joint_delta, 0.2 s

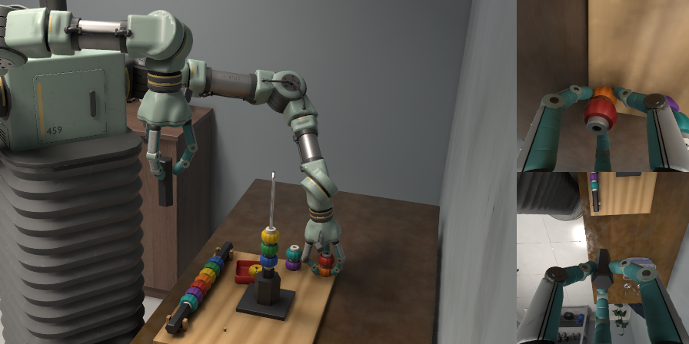R joints 122 3 -108 68 -90 108 -162, 524 23 464, 0 0 -100, 99 12 0, 21, tips 0 -19 146, 17 9 146, -16 8 147. L joints 79 70 -122 86 -119 56 -94, 401 557 35, 5 15 -99, -26 -95 -16, 38, tips 0 26 147, 23 -13 147, -24 -14 147. Torso joints 431. Base. Camera 1537 -499 925, -75 54 -38, 57 82 5

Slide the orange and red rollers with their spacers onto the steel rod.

R500500500500500500500485t500509496i490493495m509493495 L500500500500500500500486t500496499i495503498m505504498 B500500500
